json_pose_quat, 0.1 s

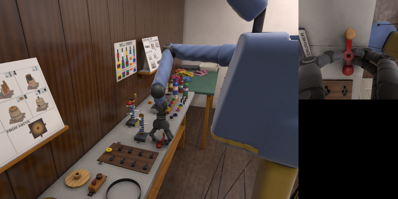R 503 4 5, -1 1 -100, -99 -14 1, 22, tips 0 -24 158, 15 20 160, -15 21 160. Base. Camera 10 971 736, 48 -80 -36, -86 -51 -1
{"arm": {"position": [0.503, 0.004, 0.005], "rotation": [0.001, 0.754, -0.657, -0.007], "gripper": 0.022, "thumb": [0.000, -0.024, 0.158], "index": [0.015, 0.020, 0.160], "middle": [-0.015, 0.021, 0.160]}, "base": [0.000, 0.000, 0.000]}

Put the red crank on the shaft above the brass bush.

{"arm": {"position": [0.503, 0.004, 0.012], "gripper": 0.006, "thumb": [0.000, -0.021, 0.157], "index": [0.015, 0.017, 0.159], "middle": [-0.015, 0.018, 0.159]}}
